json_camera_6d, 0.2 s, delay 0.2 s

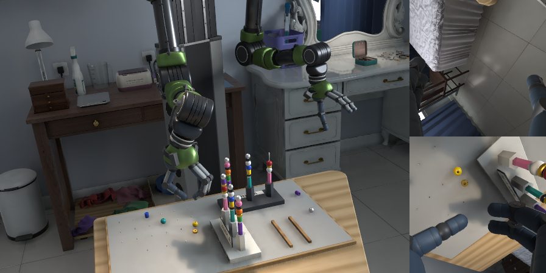R -34 161 1110, 24 96 13, 90 -17 -40, 23, tips 0 -20 129, 12 20 131, -12 19 130. L 464 -65 1512, 45 86 -23, -34 40 85, 126, tips 0 75 145, 12 -74 147, -12 -74 147. Base. Camera 670, -9 -93 -37
{"right": {"position": [-0.034, 0.161, 1.110], "rotation": [0.361, -0.216, 0.907, 0.901, -0.172, -0.399], "gripper": 0.023, "thumb": [0.000, -0.020, 0.129], "index": [0.012, 0.020, 0.131], "middle": [-0.012, 0.019, 0.130]}, "left": {"position": [0.464, -0.065, 1.512], "rotation": [-0.827, 0.301, -0.474, -0.341, 0.402, 0.850], "gripper": 0.126, "thumb": [0.000, 0.075, 0.145], "index": [0.012, -0.074, 0.147], "middle": [-0.012, -0.074, 0.147]}, "base": [0.000, 0.000, 0.000]}

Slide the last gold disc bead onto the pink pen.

{"right": {"position": [-0.031, 0.231, 1.134], "rotation": [0.524, -0.347, 0.778, 0.847, 0.120, -0.517], "gripper": 0.023, "thumb": [0.000, -0.021, 0.129], "index": [0.012, 0.020, 0.131], "middle": [-0.012, 0.019, 0.130]}, "left": {"position": [0.465, -0.065, 1.511], "rotation": [-0.827, 0.302, -0.474, -0.340, 0.402, 0.850], "gripper": 0.126, "thumb": [0.000, 0.075, 0.145], "index": [0.012, -0.074, 0.147], "middle": [-0.012, -0.074, 0.147]}, "base": [0.000, 0.000, 0.000]}
